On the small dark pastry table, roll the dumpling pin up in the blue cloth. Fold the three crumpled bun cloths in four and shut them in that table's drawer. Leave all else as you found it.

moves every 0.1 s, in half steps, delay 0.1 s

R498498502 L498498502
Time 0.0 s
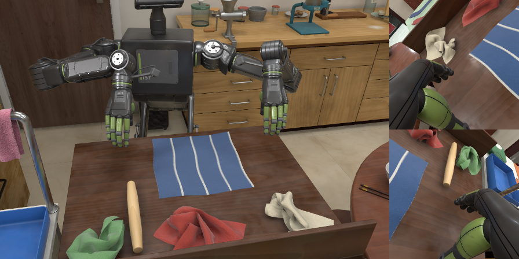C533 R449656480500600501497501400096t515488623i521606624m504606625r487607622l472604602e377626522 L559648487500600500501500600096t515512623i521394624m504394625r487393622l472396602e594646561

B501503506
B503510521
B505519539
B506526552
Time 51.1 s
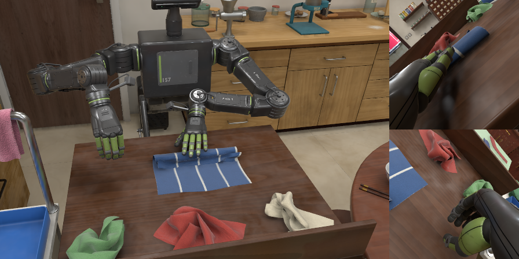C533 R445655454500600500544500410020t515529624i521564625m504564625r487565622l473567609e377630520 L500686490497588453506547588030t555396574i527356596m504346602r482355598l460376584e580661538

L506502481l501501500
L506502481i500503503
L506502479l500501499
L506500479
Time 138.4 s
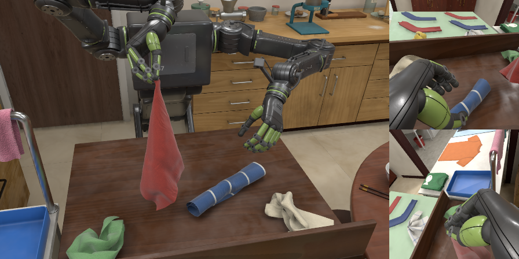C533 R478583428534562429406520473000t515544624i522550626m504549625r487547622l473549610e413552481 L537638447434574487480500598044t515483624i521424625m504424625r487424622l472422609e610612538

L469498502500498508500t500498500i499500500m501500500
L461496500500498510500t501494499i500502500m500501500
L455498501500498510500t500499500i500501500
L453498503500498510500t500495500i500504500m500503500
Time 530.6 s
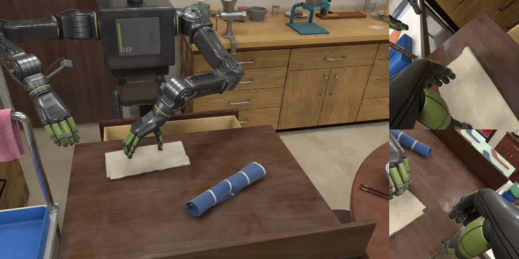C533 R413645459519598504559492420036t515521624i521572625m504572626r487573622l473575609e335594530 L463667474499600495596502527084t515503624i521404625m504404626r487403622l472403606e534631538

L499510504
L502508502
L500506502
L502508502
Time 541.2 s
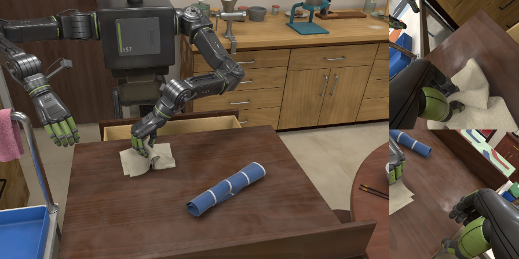C533 R413645459519598504559492419036t515521624i521572625m504572626r487573622l473575609e335594530 L464667474500600494596502528001t515466625i521449626m504451626r487453622l472451609e534632539

L502476502
L502478502502502500500
L502478502
L502476502
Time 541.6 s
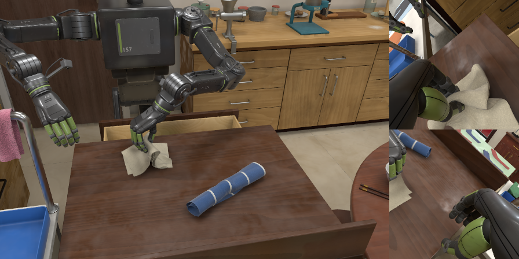C533 R413645459519598504559492419036t515521624i521572625m504572626r487573622l473575609e335594530 L464663475500600495596502527001t515466625i521449626m504451626r487453622l472451609e534630538

L502476502500502500500
L502478502
L502478502
L502476502502502500500
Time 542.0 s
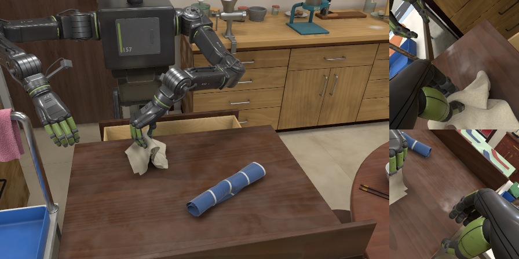C533 R413645459519598504559492419036t515521624i521572625m504572626r487573622l473575609e335594530 L463658475500600495597502526001t515466625i521449626m504451626r487453622l472451609e534628537

L500476502
L502478502
L502478502500502500500
L502476502
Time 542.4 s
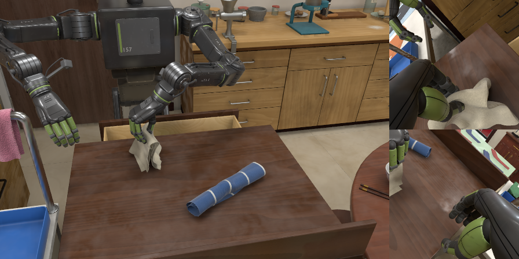C533 R413645459519598504559492419036t515521624i521572625m504572626r487573622l473575609e335594530 L463654475500600496597501525001t515466625i521449626m504451626r487453622l472451609e533625536

L501476504500502502500
L501480504
L502482502502502500500
L502484502
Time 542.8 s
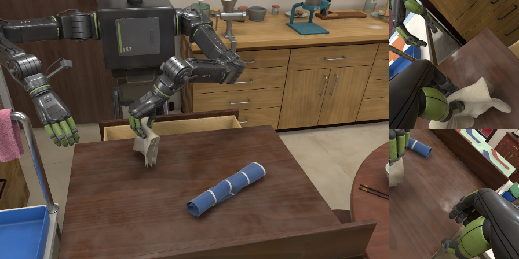C533 R413645459519598504559492419036t515521624i521572625m504572626r487573622l473575609e335594530 L463650475499600496597502524001t515466625i521449626m504451626r487453622l472451609e533624535

L502488502
hold
L502496502
hold
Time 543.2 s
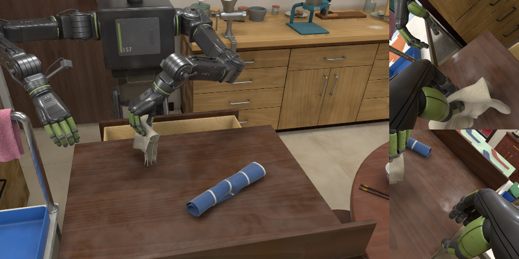C533 R413645459519598504559492419036t515521624i521572625m504572626r487573622l473575609e335594530 L463648475499600497597502523001t515466625i521449626m504451626r487453622l472451609e533622535

hold
hold
hold
hold
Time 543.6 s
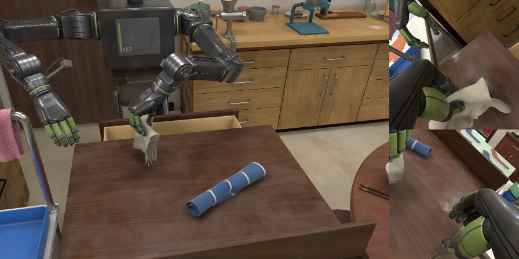C533 R413645459519598504559492419036t515521624i521572625m504572626r487573622l473575609e335594530 L463647475499600497597502523001t515466625i521449626m504451626r487453622l472451609e533622535

hold
hold
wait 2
L496498509
L493496517498502500500
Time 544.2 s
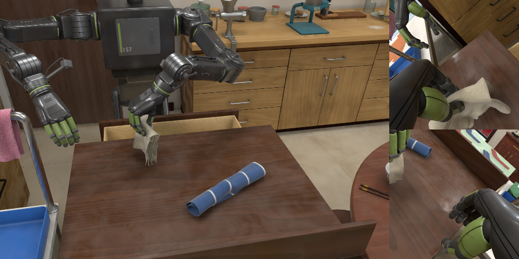C533 R413645459519598504559492419036t515521624i521572625m504572626r487573622l473575609e335594530 L463648475499600497597502523001t515466625i521449626m504451626r487453622l472451609e533622535

L489496524
L486494530
L480496537e507500504
L480496541500502500500
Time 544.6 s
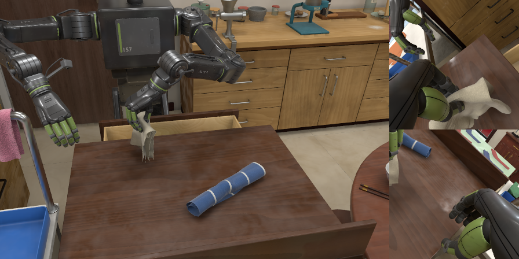C533 R413645459519598504559492419036t515521624i521572625m504572626r487573622l473575609e335594530 L460647480499600496597502522001t515466625i521449626m504451626r487453622l472451609e534623535

L480496541
L478496540498502502500
L478496540
L478498540498502500500
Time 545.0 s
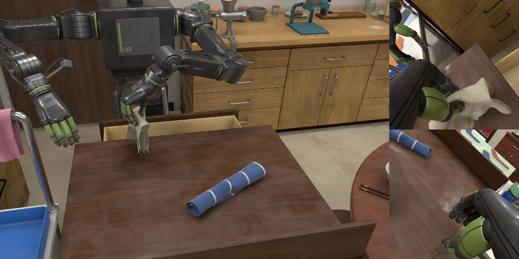C533 R413645459519598504559492419036t515521624i521572625m504572626r487573622l473575609e335594530 L455647488499600495598502521001t515466625i521449626m504451626r487453622l472451609e535624536

L477498542500504500500
L477498542
L478498540
L478498540
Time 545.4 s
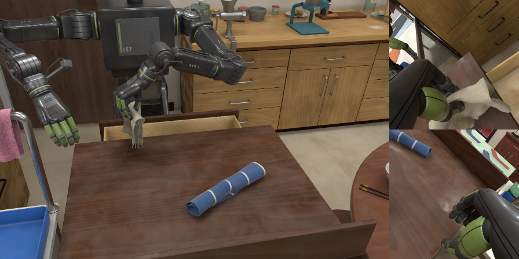C533 R413645459519598504559492419036t515521624i521572625m504572626r487573622l473575609e335594530 L450647497499600495598502520001t515466625i521449626m504451626r487453622l472451609e535625537

L475500542
L475500544
L475502544
L475502542
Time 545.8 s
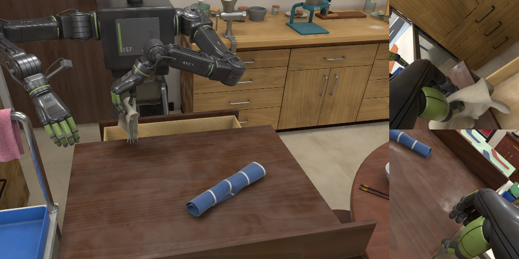C533 R413645459519598504559492419036t515521624i521572625m504572626r487573622l473575609e335594530 L445647505499600495598502520001t515466625i521449626m504451626r487453622l472451609e534626537

L478504538
L480504537
L485508536
L487512536e498504500
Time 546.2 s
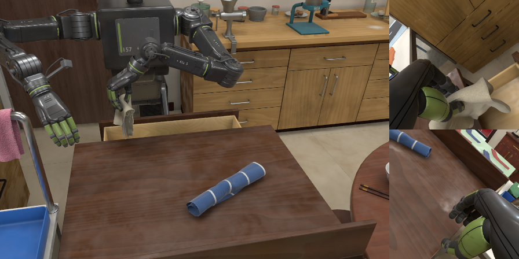C533 R413645459519598504559492419036t515521624i521572625m504572626r487573622l473575609e335594530 L440649513499600495598502520001t515466625i521449626m504451626r487453622l472451609e532628536

L489520535
L491528533
L492536531
L492540529
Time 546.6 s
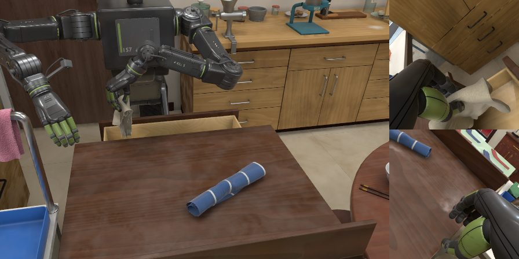C533 R413645459519598504559492419036t515521624i521572625m504572626r487573622l473575609e335594530 L437654520499600495598502520001t515466625i521449626m504451626r487453622l472451609e532630537

L491540523
L491540516
L490540510
L487540505
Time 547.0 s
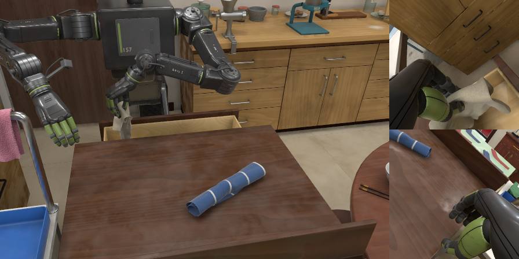C533 R413645459519598504559492419036t515521624i521572625m504572626r487573622l473575609e336594530 L435663524499600495598502520001t515466625i521449626m504451626r487453622l472451609e531636539

L485540501
L485540501498500500500
L487536502498502502500
L492532500
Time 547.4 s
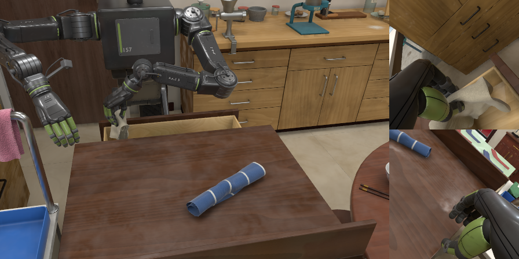C533 R413645459519598504559492419036t515521624i521572625m504572626r487573622l473575609e336594530 L432672524499600494598502520001t515466625i521449626m504451626r487453622l472451609e529641541

L494526501499500504500
L496518501
hold
hold
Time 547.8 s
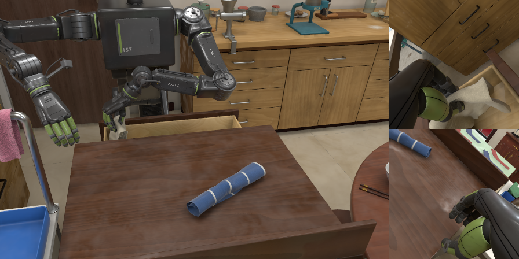C533 R413645459519598504559492419036t515521624i521572625m504572626r487573622l473575609e336594529 L430678524498600494598504519001t515466625i521449626m504451626r487453622l472451609e528644543

L502498502
hold
hold
hold
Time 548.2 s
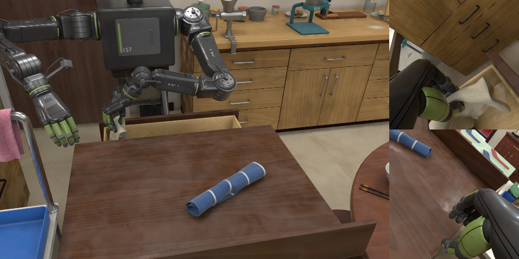C533 R413645459519598504559492420036t515521624i521572625m504572626r487573622l473575609e336594529 L430678524498600494598504519001t515466625i521449626m504451626r487453622l472451609e528645543

L502498500
hold
hold
hold
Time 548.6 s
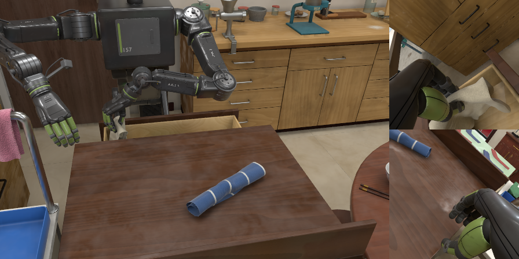C533 R413645459519598504559492419036t515521624i521572625m504572626r487573622l473575609e336594529 L430678523498600494598504519001t515466625i521449626m504451626r487453622l472451609e528645543

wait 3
L498500502
L494502501500500498500
L488506500501500496500
L488508500
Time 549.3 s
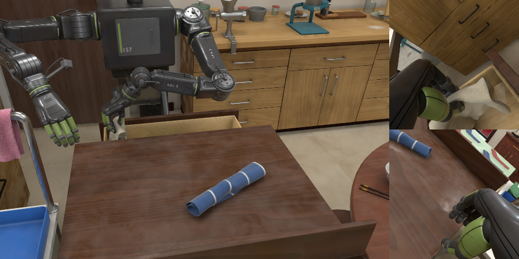C533 R413645459519598504559492419036t515521624i521572625m504572626r487573622l473575609e336594529 L429678523499600494598503519001t515466625i521449626m504451626r487453622l472451609e527645542

L492512500501498496500
L495514503501500496500
L500518502499500496500
L502520502
